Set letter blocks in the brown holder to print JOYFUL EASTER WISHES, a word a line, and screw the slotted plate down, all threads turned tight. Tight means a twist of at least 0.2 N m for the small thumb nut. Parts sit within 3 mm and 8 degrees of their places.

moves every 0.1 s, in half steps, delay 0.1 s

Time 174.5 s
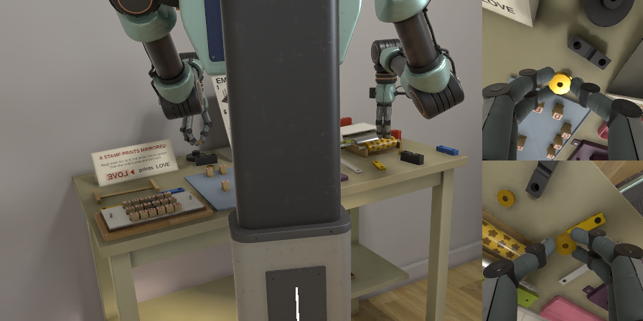C517 R601595603500600500461500408015t500485645i512516647m488517647e607552526 L461595620500600500560500580015t500516645i512483647m488484646e462547541

L502498500500470500500
L500498498500488500500
R498498496
hold
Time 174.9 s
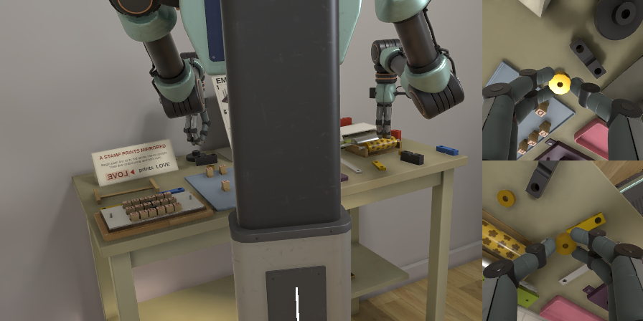C517 R601595603500600500461500408015t500485645i512516647m488517647e607552526 L462595620500600500548501588015t500516645i512483647m488484646e462547541

hold
hold
hold
R498498500
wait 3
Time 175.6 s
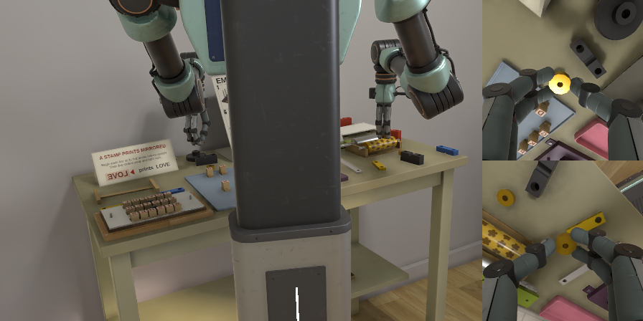C517 R601595604500600500461500408015t500485645i512516647m488517647e607552526 L462595620500600500548501588015t500516645i512483647m488484646e462547541

B498501501
B492503505
B483507510
B472510516
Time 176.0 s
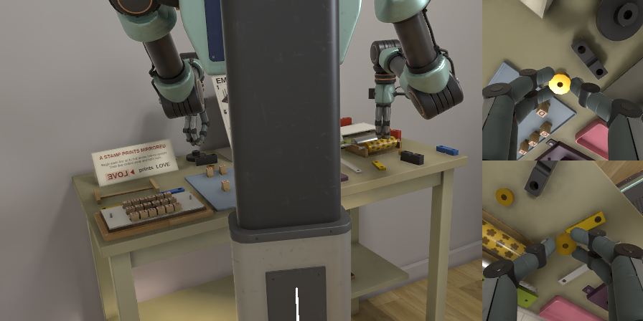C517 R600595603500600499462499407015t500485645i512516647m488517647e605552523 L460595618499600499547501588015t500516645i512483647m488484646e460547537

B463514521
B455516526
B448519531
B444520533
